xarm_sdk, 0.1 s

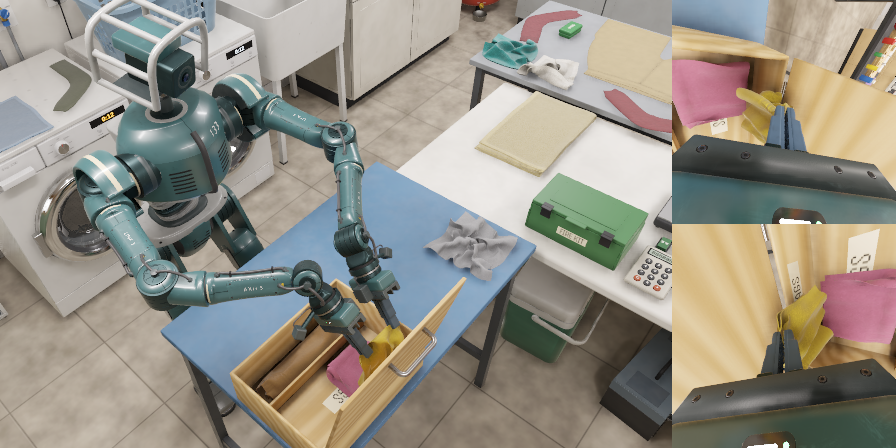R 708 -70 993, 65 9 -75, -76 2 -65, 4. L 708 26 991, 64 -10 -76, 76 0 65, 2. Base. Camera 1146 -596 2084, -48 50 -72, 75 66 -4
right.set_servo_cartesian([708.5, -70.5, 992.8, -139.1, 4.9, -87.4])
right.set_gripper_position(30)
left.set_servo_cartesian([707.5, 26.3, 990.9, 139.5, 4.3, 86.6])
left.set_gripper_position(18)
base.move(0.0, 0.0, 0.0)

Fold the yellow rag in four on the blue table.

right.set_servo_cartesian([693.1, -70.5, 1004.4, -143.6, 5.3, -87.8])
right.set_gripper_position(42)
left.set_servo_cartesian([691.3, 26.7, 1002.4, 144.0, 4.3, 86.9])
left.set_gripper_position(41)
